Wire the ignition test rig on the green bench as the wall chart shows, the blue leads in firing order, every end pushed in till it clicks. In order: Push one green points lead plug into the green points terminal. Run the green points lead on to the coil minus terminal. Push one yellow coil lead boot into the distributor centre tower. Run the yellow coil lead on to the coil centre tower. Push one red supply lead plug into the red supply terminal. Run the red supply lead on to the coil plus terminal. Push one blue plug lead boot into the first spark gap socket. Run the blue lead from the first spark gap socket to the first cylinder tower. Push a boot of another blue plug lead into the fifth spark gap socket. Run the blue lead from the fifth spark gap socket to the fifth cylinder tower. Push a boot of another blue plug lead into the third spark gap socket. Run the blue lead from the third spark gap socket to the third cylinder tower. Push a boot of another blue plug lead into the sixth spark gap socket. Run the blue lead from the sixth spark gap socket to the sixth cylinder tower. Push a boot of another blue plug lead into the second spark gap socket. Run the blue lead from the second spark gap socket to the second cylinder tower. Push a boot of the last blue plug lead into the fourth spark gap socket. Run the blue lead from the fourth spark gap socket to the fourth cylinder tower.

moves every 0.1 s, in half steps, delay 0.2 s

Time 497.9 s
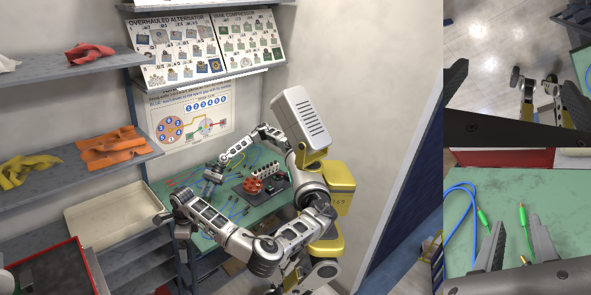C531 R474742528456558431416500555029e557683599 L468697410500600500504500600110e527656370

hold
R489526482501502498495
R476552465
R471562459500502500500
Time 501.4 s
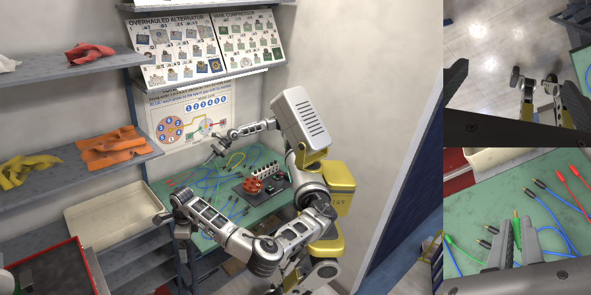C531 R476716571432563464458507591010e582671606 L468696410500600500504500600110e527656370

R580484554496534462500e549504494
R583492539494534458500e536506495
R585498523493532455500e528502496
R589502511492530454500e524498495
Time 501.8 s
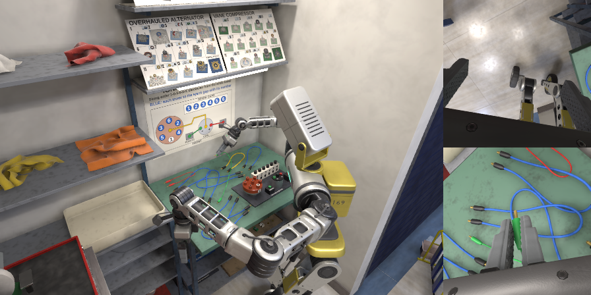C531 R493712586442578478486517598010e596671605 L469697410500600500504500600110e527656370

R591506498490528453500e518500493
R592510486488526452500
R592514476488526452500
R592516466488524452500
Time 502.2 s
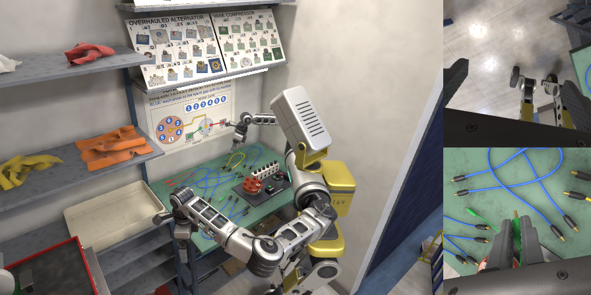C531 R512713587466592483515523596010e602671604 L468696410500600500504500600110e527656370

R593518459488524452500
R592522453488524452500
R591524448486524452500e510498497
R590526442486522452500e510498497
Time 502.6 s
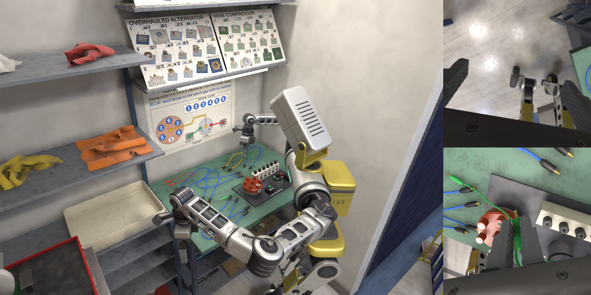C531 R532716580495598479541521589010e605670603 L468696410500600500504500600110e527656370

R588530438487522453500e510496497
R586536434488522456500e508494496
R576542437488520459500
R564546443489518464500
